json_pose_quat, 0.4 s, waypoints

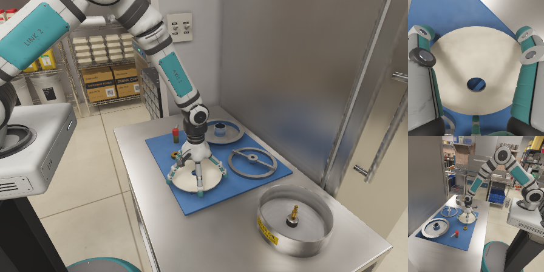R 534 119 841, 0 0 -100, 7 100 0, 158, tips 0 -107 135, 101 -32 137, 63 87 136, -63 87 136, -101 -32 137. Base. Camera 422 -547 1435, 17 82 -54, 98 -21 0
{"arm": {"position": [0.534, 0.119, 0.841], "rotation": [0.001, -0.033, -0.999, -0.001], "gripper": 0.158, "thumb": [0.000, -0.107, 0.135], "index": [0.101, -0.032, 0.137], "middle": [0.063, 0.087, 0.136], "ring": [-0.063, 0.087, 0.136], "little": [-0.101, -0.032, 0.137]}, "base": [0.000, 0.000, 0.000]}

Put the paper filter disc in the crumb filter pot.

{"arm": {"position": [0.534, 0.119, 0.839], "thumb": [0.000, -0.101, 0.140], "index": [0.092, -0.030, 0.142], "middle": [0.057, 0.079, 0.142], "ring": [-0.057, 0.079, 0.142], "little": [-0.091, -0.030, 0.143]}}
